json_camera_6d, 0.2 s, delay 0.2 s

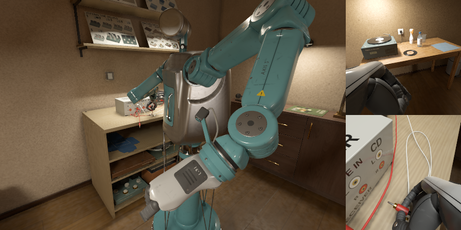R -218 -40 1548, -60 77 21, 65 32 68, 1, tips 18 34 106, 18 57 108, 6 45 62. L -39 165 323, -43 65 63, 69 -20 69, 0, tips 21 -44 80, 18 -48 125, 6 -44 75. Base. Camera 1276, 1 -96 -29
{"right": {"position": [-0.218, -0.040, 1.548], "rotation": [-0.459, -0.549, 0.699, 0.654, 0.323, 0.684], "gripper": 0.001, "thumb": [0.018, 0.034, 0.106], "index": [0.018, 0.057, 0.108], "middle": [0.006, 0.045, 0.062]}, "left": {"position": [-0.039, 0.165, 0.323], "rotation": [-0.578, -0.731, 0.364, 0.694, -0.205, 0.691], "gripper": 0.000, "thumb": [0.021, -0.044, 0.080], "index": [0.018, -0.048, 0.125], "middle": [0.006, -0.044, 0.075]}, "base": [0.000, 0.000, 0.000]}

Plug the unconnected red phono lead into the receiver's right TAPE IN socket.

{"right": {"position": [-0.231, -0.043, 1.562], "rotation": [-0.449, -0.559, 0.697, 0.655, 0.325, 0.683], "gripper": 0.000, "thumb": [0.019, 0.042, 0.103], "index": [0.020, 0.049, 0.104], "middle": [0.006, 0.045, 0.062]}, "left": {"position": [-0.039, 0.165, 0.323], "rotation": [-0.578, -0.731, 0.364, 0.694, -0.205, 0.691], "gripper": 0.000, "thumb": [0.021, -0.044, 0.080], "index": [0.017, -0.048, 0.124], "middle": [0.006, -0.044, 0.075]}, "base": [0.000, 0.000, 0.000]}
